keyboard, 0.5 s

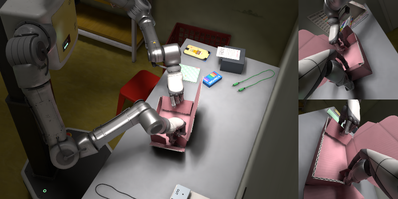R 157 1271 919, 25 96 -12, 68 -9 72, 0, tips 19 44 122, 20 57 123, 7 49 67, -11 46 60. L 159 1261 1110, 18 98 -8, -5 9 99, 7, tips 17 -35 122, 22 -69 120, 7 -48 69, -11 -46 61. Base. Camera 2152, 2 74 67, 100 -3 0

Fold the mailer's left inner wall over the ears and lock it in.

L> x7 index 0 1 -1 middle 0 0 -1 ring 0 0 -1
